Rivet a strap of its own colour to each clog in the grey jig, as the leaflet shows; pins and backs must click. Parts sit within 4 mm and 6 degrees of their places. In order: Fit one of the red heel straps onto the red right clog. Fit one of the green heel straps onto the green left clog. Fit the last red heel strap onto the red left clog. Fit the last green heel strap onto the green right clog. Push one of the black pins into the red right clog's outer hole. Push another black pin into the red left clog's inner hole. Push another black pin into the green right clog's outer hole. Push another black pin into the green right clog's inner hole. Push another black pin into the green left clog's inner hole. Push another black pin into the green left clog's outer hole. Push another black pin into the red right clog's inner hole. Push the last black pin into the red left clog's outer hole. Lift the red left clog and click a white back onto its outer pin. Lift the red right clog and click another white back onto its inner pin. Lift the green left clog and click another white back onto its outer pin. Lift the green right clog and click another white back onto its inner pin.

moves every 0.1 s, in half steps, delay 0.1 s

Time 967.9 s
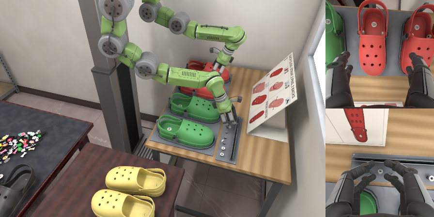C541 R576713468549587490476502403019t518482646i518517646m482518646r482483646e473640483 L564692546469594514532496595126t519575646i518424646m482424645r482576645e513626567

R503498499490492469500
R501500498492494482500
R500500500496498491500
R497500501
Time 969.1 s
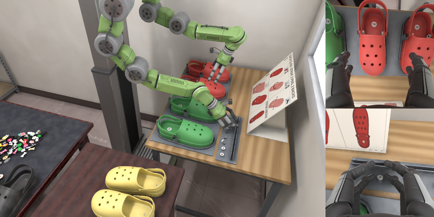C541 R577718468570570487480501402019t518482646i518517646m482518646r482483646e461646485 L564692546469594514532496595126t519575646i518424646m482424645r482576645e513626567

R499508502
R499504502
R498502499
hold
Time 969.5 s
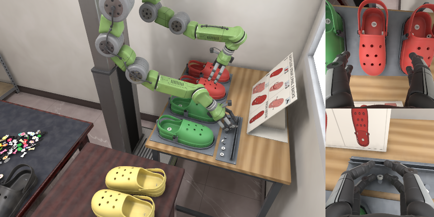C541 R577720468571570486480501402019t518482646i518517646m482518646r482483646e462647485 L564692546469594514532496595126t519575646i518424646m482424645r482576645e513626567

hold
hold
hold
R496498502
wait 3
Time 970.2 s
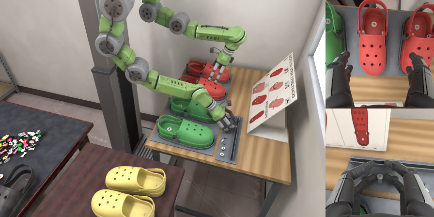C541 R577720468570570486480501402019t518482646i518517646m482517646r482483646e461647485 L564692546469594514532496595126t519575646i518424646m482424645r482576645e513626567

Rt500505500i500495500m500496500r500505500
hold
Rm500495500
Rt500505500i500495500m500495500r500505500
Rt500505500i500495500m500501500r500500499
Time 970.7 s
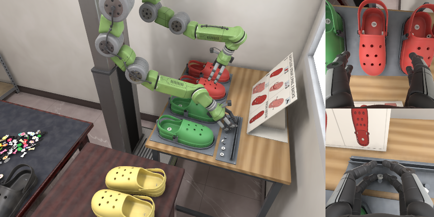C541 R577720468571570486480501402010t518487646i518513646m482515647r482486647e461647485 L564692546469594514532496595126t519575646i518424646m482424645r482576645e513626567

Rt500505500i500495500m500501500r500500499
Rt500505500i500495500r500500499
Rt500505500i500495500
Rt500501499i500497498m500495498r500503499
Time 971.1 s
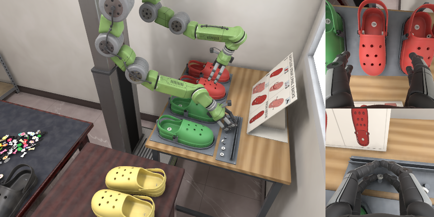C541 R577720468571570486480501402000t518493647i518508647m482515647r482486646e461647485 L564692546469594514532496595126t519575646i518424646m482424645r482576645e513626567

Rt500504497i500493496m500490496r500508497
Rt500501498i500496497m500494498r500505498
R499494502
R499488502
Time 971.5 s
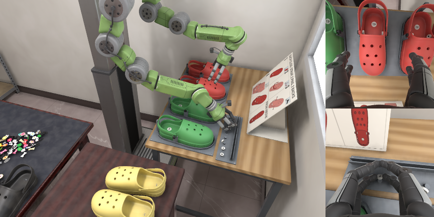C541 R577720468570570486480501402000t518493646i518506646m482514646r482486646e461647485 L564692546469594514532496595126t519575646i518424646m482424645r482576645e513626567

R500484500
R498484499
R497484501
R497488501
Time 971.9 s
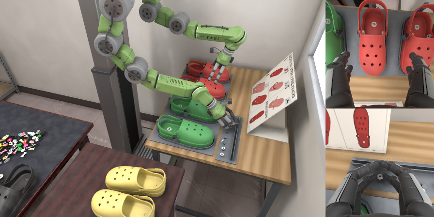C541 R577717468570570486480501402000t518493646i518506645m482514646r482486646e461646485 L564692546469594514532496595126t519575646i518424646m482424645r482576645e513626567

hold
hold
hold
R504484493 L482500476498502499500t500506496i500495497m500495497r500505497
R507468483 L462502450496506500500t500509494i500492495m500492495r500508495
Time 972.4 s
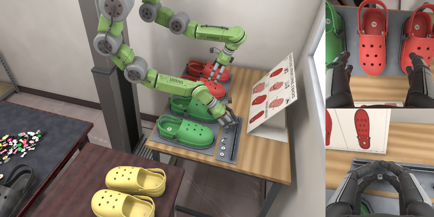C541 R577716468570570486480501402000t518493646i518506645m482514646r482486646e460646485 L564692546469594514532496595126t519575646i518424646m482424645r482576645e513626567

R513454470500498500500 L446502430496508500500
R519446460 L439502418496506500500t500504498
R526436448502496501500 L430504409496504500500
R527430442502496501500 L425506406496502500500
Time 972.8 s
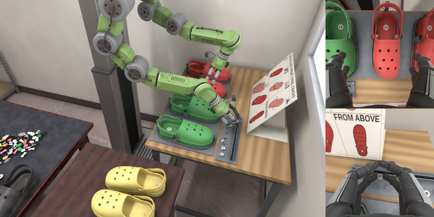C541 R580708462571570487481501402000t518493646i518506645m482514646r482486646e462644484 L554692532470594513536498593126t519584640i518416641m482417641r482583641e508626564

R525436445502496501500 L421510408
R520448454 L421512413498498503500
R512462468500498500500 L429512427500496504500
R507474481500498500500 L439514442
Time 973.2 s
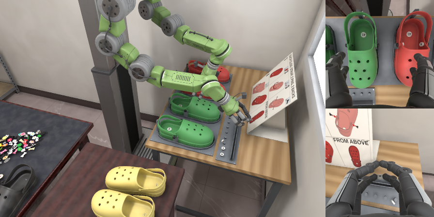C541 R585695451570570490484502401000t518493646i518506645m482514646r482486646e468641480 L538695512470595512537500593126t519584641i518416641m482416640r482584641e503625559

R502486492 L456512461499496502500e493508484
L470508476499496502500e496510491
L484504491
R499498502
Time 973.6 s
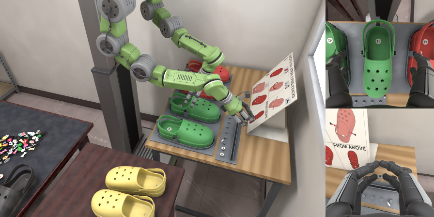C541 R586691448570570491485503401000t518493646i518506645m482514646r482486646e469640479 L528697502468594512534499594126t519584641i518416641m482416640r482584641e502626555

hold
hold
L499512502
L499526502
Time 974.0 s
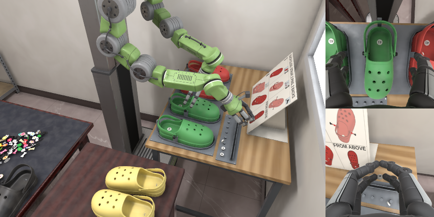C541 R586691448570570491485502401000t518493646i518506645m482514646r482486646e469641479 L528697502468594512534500594126t519584641i518416641m482416640r482584641e502627555

L499536502
L499540502
L499542502
L499540502
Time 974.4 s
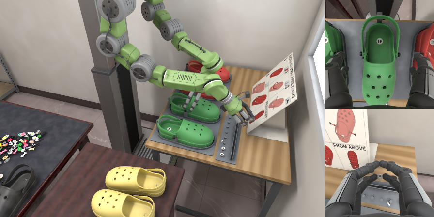C541 R586691448570570491484502401000t518493646i518506645m482514646r482486646e469641479 L528705502468594512534500594126t519584641i518416641m482416640r482584641e502630554

L499534502
L499528502
L499524502
L499518502
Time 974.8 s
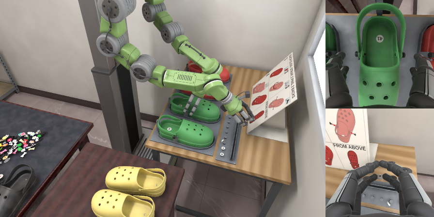C541 R586691448570570491484502401000t518493646i518506645m482514646r482486646e469641479 L528712502468594512534500594126t519584641i518416641m482416640r482584641e503633553

L497512501
L497508501
L499504502
hold
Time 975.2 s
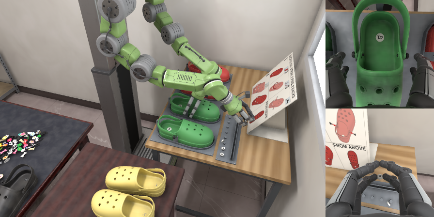C541 R586691448570570491484502401000t518493646i518506645m482514646r482486646e469641479 L528716502468594512534500594126t519584641i518416641m482416640r482584641e503634553

hold
Lt500493504i500504502m500501501r500499501
Lt500491505i500506504m500506505r500493505
Lm500510506r500490506
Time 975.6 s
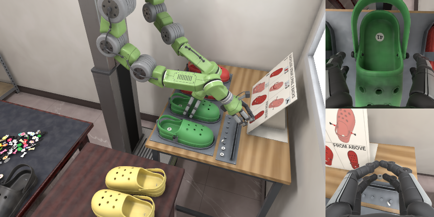C541 R586691448570570491485502401000t518493646i518506645m482514646r482486646e469641479 L528716502468594512534500594126t519581643i518417641m482417641r482583641e503634553

Li500505503m500505503r500495503
Li500506503m500506503r500495503
hold
Lt500499500
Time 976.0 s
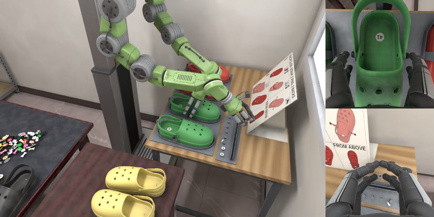C541 R586691448570570491485502401000t518493646i518506645m482514646r482486646e469641479 L528716502468594512534500594126t519575646i518424645m482424646r482576646e503634553

Lt500498500i500508502m500507502r500492502
Lt500489503i500521506m500520505r500479505
L499496502t500499500i500503501m500503501r500497501
L499492502t500498500i500496498m500498498r500503498
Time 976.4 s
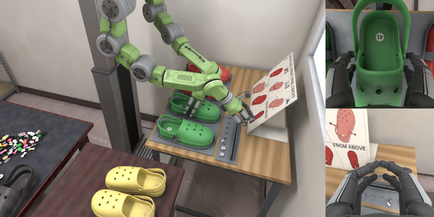C541 R586691448570570491485502401000t518493646i518506645m482514646r482486646e469641479 L528716502468594512534500594119t519569648i518434649m482436649r482564650e503634553

Lt500503499m500498497r500503497
Lm500506498r500494498
L499498502m500510499r500491499
Li500499500m500510499r500490499
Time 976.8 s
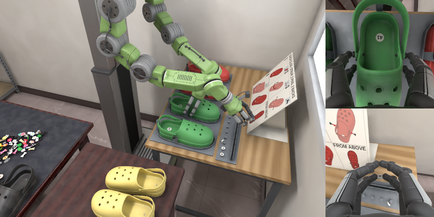C541 R586691448570570491485502401000t518493646i518506645m482514646r482486646e469641479 L528715502468594512534500594126t519571647i518428646m482437647r482563647e503634553

Lm500511500r500490500
Lm500511500r500489500
Lt500493502i500510503m500508501r500493501
Lt500475504i500537505m500532499r500469499
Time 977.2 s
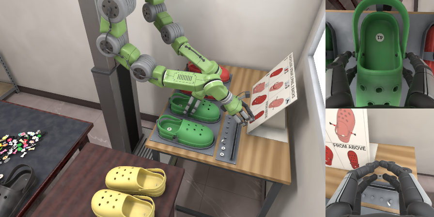C541 R586691448570570491485502401000t518493646i518506645m482514646r482486646e469641479 L528715502468594512534500594126t519571647i518428646m482445646r482556647e503634553

Lt500455501i500566498m500558487r500443488
Lt500443494i500580483m500574471r500426472
Lt500445494i500579482m500574470r500426471
Lm500575470
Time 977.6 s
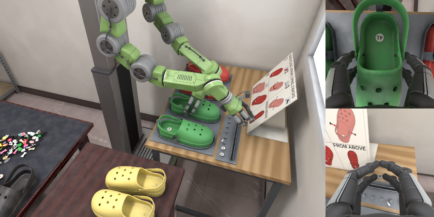C541 R586691448570570491485502401000t518493646i518506645m482514646r482486646e469641479 L528715502468594512534500594109t519562648i518437649m482446647r482553647e503634553

hold
hold
hold
hold
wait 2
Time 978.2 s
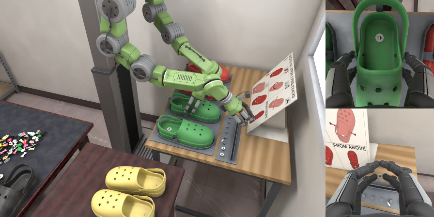C541 R586691448570570491485502401000t518493646i518506645m482514646r482486646e469641479 L528715502468594512534500594109t519562648i518437649m482446647r482553647e503634553

hold
L499500502500500500500
hold
hold
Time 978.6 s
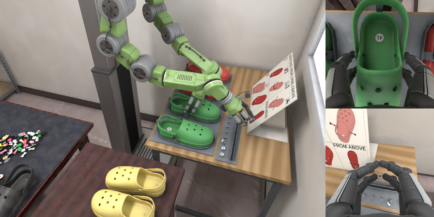C541 R586691448570570491485502401000t518493646i518506645m482514646r482486646e469641479 L528715502467594512534500594109t519562648i518437649m482446647r482553647e503634553

hold
hold
hold
hold
hold
hold
hold
hold
hold
hold
hold
Li500578483
hold
hold
hold
hold
hold
hold
hold
hold
hold
hold
hold
hold
hold
hold
hold
hold
Li500577483
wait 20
Lm500576469
hold
hold
hold
L497490501
L497480501
L500468500
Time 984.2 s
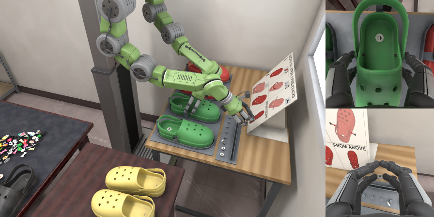C541 R586691448570570491485502401000t518493646i518506645m482514646r482486646e469641479 L528715502467594512534500594109t519562648i518437649m482446647r482553647e503634553

L499458502i500576484
L499448502
L500442500
L510434494493496500500
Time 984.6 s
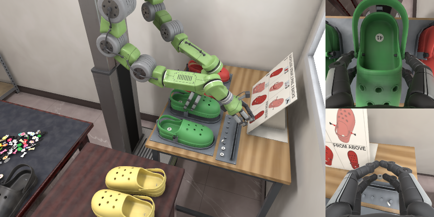C541 R586691448570570491485502401000t518493646i518506645m482514646r482486646e469641479 L528706502468594512534500594110t519562648i518437649m482446647r482553647e502630554

L524432491487492499500
L545434487477486500500
L566438485468480500500
L589446487459474499500
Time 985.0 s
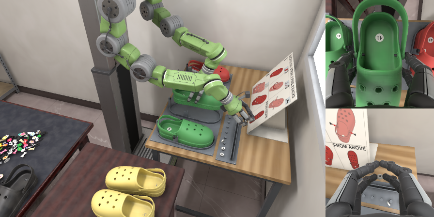C541 R586691448571570491485502401000t518493646i518506645m482514646r482486646e469641479 L533693499468595500528509595109t519562648i518437649m482446647r482553647e503625557

L602454495453468498500
L611456508451462497500
L614458522452460495500
L613458533453458494500
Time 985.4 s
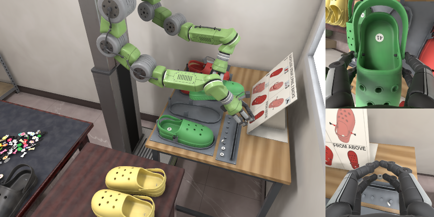C541 R586691448570570491485502401000t518493646i518506645m482514646r482486646e469641479 L555682497473589463507540591110t519562648i518437649m482446647r482553647e507626563

R495494504 L611458539453456494500
R485478522499506502500 L609456542454456492500
R472458544496510502500 L607454543455456490500
R460436562496512502500 L602450540454458487500
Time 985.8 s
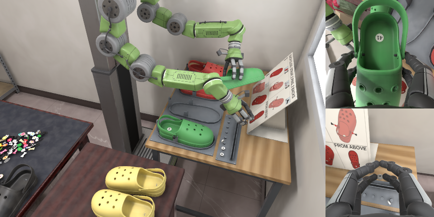C541 R585690450570571489483502401000t518493646i518506645m482514646r482486646e468640480 L580672504493571429484569571110t519562648i518437649m482446647r482553647e510629571

R455418573497512501500r500504499 L594448533456460484500
R456404581500510496500 L580450525461464484500
R460400585503506490500 L564458516467470485500
R467402589508500486500 L544470507476478489500
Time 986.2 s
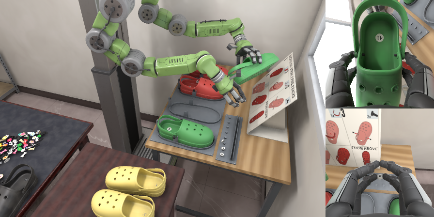C541 R577673464569570482475500403000t518493646i518506645m482514646r482486646e457637485 L601661511521544413476589539110t519562648i518437649m482446647r482553647e511632575

R477408595511494481500 L528478500484484491500
R489424607517488475500 L513486498492492493500
R501442614520484470500
R513462609520482470500
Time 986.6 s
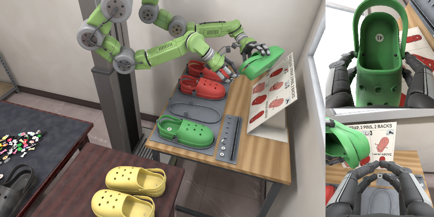C541 R572654485579561489478511403000t518493646i518506645m482514646r482486646e448634486 L609656512534532411478594525110t519562648i518437649m482446647r482553647e510634576

R525482600519482472500
R539500576516486477500 Li500576484
R547510550511490485500
R555516525507494492500
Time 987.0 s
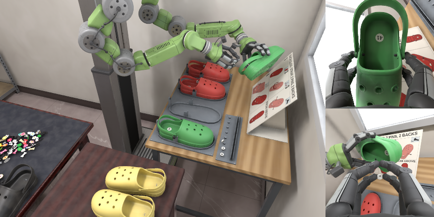C541 R578649506589545505493526404000t518493646i518506645m482514646r482486646e448637486 L608656512534531411478594525110t519562648i518437649m482446647r482553647e510634576

R558518508502496497500
R553516500 Li500575484
R542514499
R531508499
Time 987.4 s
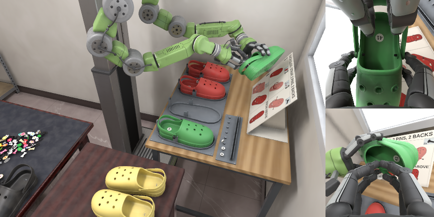C541 R590653509590542509496529404000t518493646i518506645m482514646r482486646e458638488 L609656512534532411478594525110t519562648i518437649m482446647r482553647e510634576

R519506499
R508502498
hold
hold
